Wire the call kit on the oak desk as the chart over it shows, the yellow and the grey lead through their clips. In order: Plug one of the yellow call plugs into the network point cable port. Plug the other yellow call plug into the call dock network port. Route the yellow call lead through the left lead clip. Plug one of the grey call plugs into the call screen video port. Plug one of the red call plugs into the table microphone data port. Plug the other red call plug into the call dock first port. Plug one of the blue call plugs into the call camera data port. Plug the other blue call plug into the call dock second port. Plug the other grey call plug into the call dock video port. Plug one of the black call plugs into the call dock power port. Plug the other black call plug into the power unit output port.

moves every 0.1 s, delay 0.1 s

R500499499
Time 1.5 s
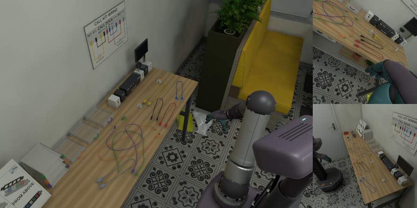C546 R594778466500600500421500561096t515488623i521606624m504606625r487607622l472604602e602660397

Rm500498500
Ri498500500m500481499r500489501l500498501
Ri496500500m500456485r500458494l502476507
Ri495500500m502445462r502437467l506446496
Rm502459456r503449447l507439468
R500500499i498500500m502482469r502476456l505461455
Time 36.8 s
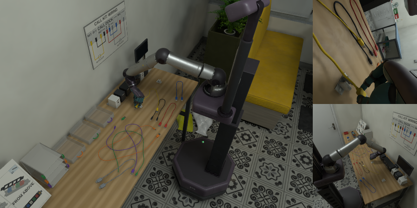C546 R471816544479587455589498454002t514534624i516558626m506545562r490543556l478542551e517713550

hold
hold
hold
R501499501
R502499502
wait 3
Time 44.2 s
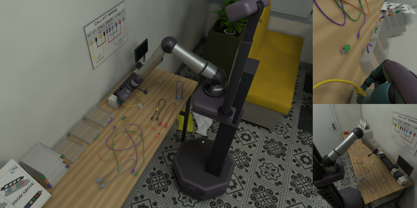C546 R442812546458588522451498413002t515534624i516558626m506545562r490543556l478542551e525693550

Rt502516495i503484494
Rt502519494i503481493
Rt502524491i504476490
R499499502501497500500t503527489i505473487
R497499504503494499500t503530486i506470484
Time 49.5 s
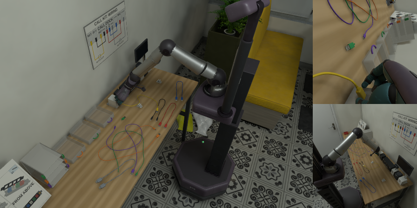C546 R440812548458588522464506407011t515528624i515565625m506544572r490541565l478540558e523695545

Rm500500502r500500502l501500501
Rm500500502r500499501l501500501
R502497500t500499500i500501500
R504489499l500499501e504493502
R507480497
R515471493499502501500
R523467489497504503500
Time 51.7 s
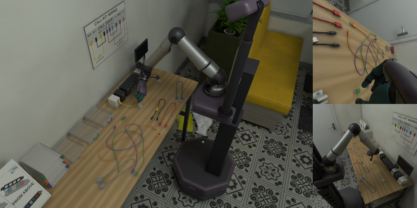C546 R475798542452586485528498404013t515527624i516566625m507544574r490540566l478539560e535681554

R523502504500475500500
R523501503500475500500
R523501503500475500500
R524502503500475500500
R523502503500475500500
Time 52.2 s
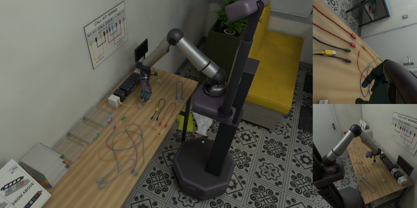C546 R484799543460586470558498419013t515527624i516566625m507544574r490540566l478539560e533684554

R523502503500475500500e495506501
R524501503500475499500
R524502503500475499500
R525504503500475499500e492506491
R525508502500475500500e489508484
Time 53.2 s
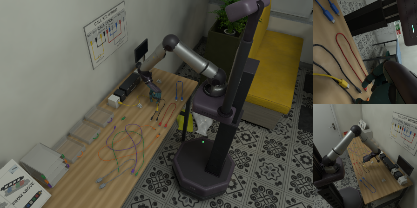C546 R504806544488586451596498473013t515527624i516566625m507544574r490540566l478539560e525690543

R512514500e489513480
hold
hold
hold
hold
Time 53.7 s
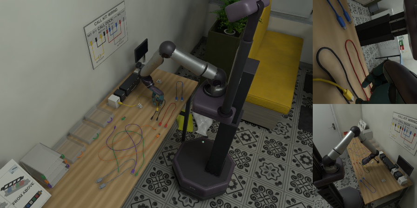C546 R508811544494586450599498485013t515527624i516566625m507544574r490540566l478539560e522693538

R500506498501499500500e495508492
R499513496e491514487
R499518495e489518487
R499519496500499500500
R500517498
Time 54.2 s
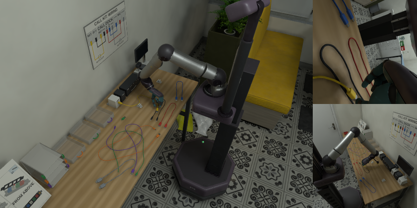C546 R508815542495587450599498486013t515527624i516566625m507544574r490540566l478539560e519698534

R501516499
R501514499
R501513500
R501509501
hold
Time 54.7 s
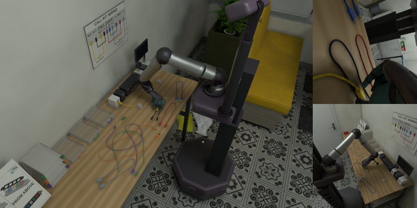C546 R507821542495587450599498486013t515527624i516566625m507544574r490540566l478539560e517702535

hold
hold
hold
hold
Rt501505500i500495500
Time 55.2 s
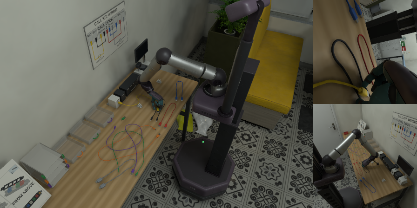C546 R507822542495587450599498486013t514527624i516566625m507544574r490540566l478539560e517703535

hold
Rt501505500i500495500
Rt501505500i500494500
Ri501494500
Rt501505500i501494500
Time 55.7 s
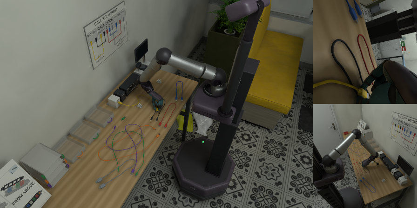C546 R508822542495587450599498486005t514532625i515560626m507544574r490540566l478539560e517703535

Rt501503499i501495498
Rt501508497i501491496m500500498r500501498l501500498
Rt502512496i502486495m500500497r500500497
R501500500t502513496m500500497l501501497
Rt502512497i502488496m500500497r500500497
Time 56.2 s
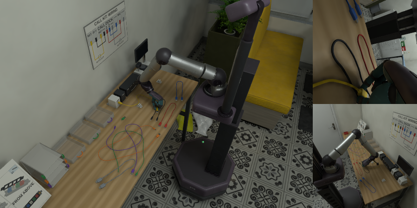C546 R508822542495587450599498486003t514533624i516558626m507544572r490540563l479539558e517703535

Rt502513496i502487495m500500497r500500497l501501497
Rm500500497
Rt502514496m500500497r500500497l500500498
Rm500500497l500500498
hold
Rm500500497r500501498l500501498
R501499500t502516495i503484494m500500497r500501498
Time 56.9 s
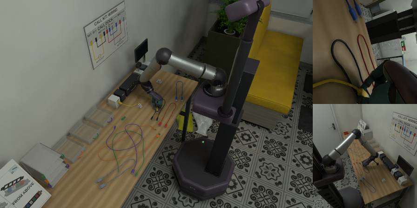C546 R507822542495587450599498486002t514534624i516558625m507544566r490540559l479540553e517703535

R499490501500501500500t503521493i504480492
R497479503500503500500t502518494i503482493m500501498r500501499l500501499
R494465506500506500500t502512497i500488496r500501499l500501499
R492457509500509500500t502509497i498490496
R489458512500514500500i501489496r500501499
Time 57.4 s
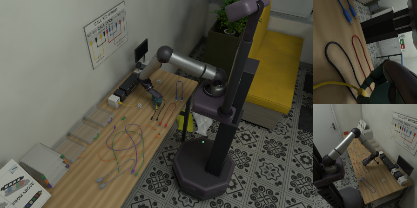C546 R506813543493587451598498481003t515534624i516558626m507545563r490542557l478542551e520697535

R487465514500519500500
R486476514500523500500i501490497r499501499
R486485514500524500500
R487492513499525501500
R487496513499525501500
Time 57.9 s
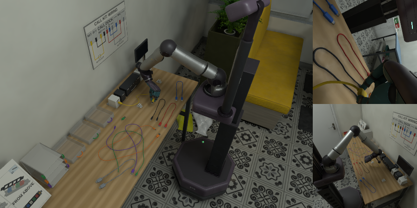C546 R499804549479587455589498454003t515534624i516558626m507545563r489543556l478542551e523691540

R488498513500525501500
R488498512500525500500
R488498512500525500500
R488498511500525500500
R489498512500525501500
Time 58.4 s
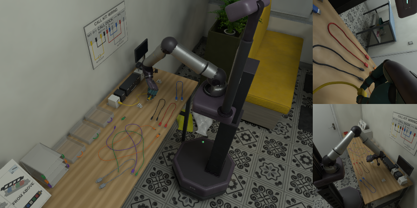C546 R493803554465587465568498427003t515534624i516558626m507545563r489543556l478542551e525690545

R488498511500525501500
R489497511500525501500
R488498511500525500500
R488498511500525500500
R488498511500525500500
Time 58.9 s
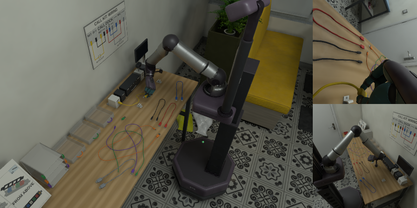C546 R488803558455587479540498408003t515534624i516558626m507545563r489543556l478542551e527688548

R488498511500525501500
R487498510500525501500t500510497
R487498510500525501500
R486497511500525500500
R486497511500525500500
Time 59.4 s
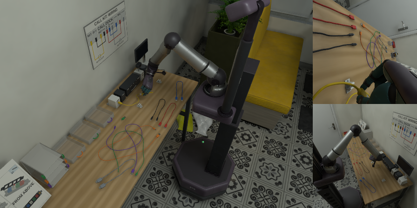C546 R482802563450587495507498400003t515534624i516558626m507545563r489543556l478542551e529685549

R485498512500525500500
R483502513500525501500
R479505514500525501500
R472512516500525501500t500511497i502488496
R467518517500523500500
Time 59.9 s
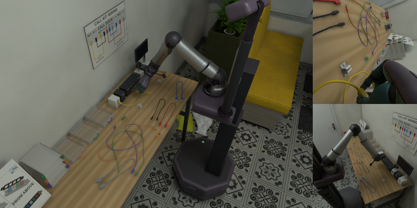C546 R474803569451587512473498404003t515534624i516558626m507545563r489543556l478542551e530685549

R466521517500519500500t500513496i502486495
R469521515500515500500t501515495i502484494
R475517512500510501500t502517494i503482492
R482514509t502519493i504480491
R489508506t502521492i504478490
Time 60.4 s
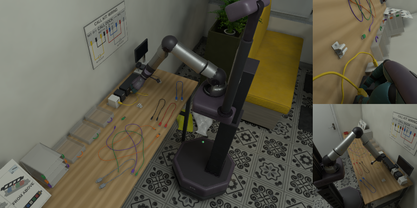C546 R462811575455587521455498411002t514534624i518557625m507545563r489543556l478542551e525693550

Rt501515495i501485494
Rt502509498i497491497
R501500501
Rt503510497
hold
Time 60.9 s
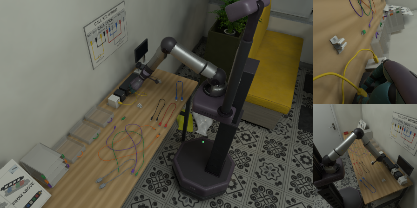C546 R461812576455587521454498411003t514534624i516558626m507545563r489543556l478542551e524694551

hold
hold
R500499501498503502500
R499499503496506504500
R497500504495507505500
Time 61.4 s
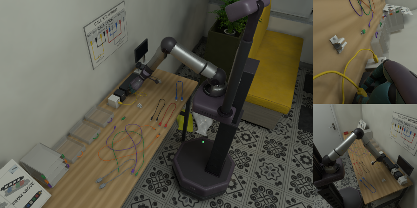C546 R461812576454586521452496412003t515534624i516558626m507545563r489543556l478542551e524695552

R496500504496506504500
R495500503
R495499503
hold
Rt500509497i502489496
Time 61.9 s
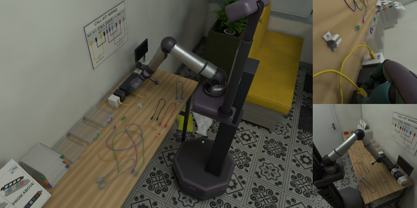C546 R459813577452585520448491415003t516534624i516558626m507545563r489543556l478542551e524696553

Rt499510497i502488496
Rt499513496i502486495
Rt500516495i503484494
Rt500518494i503482493
R500499501t501523492i504477490
R498499503501497500500t502530487i506470484
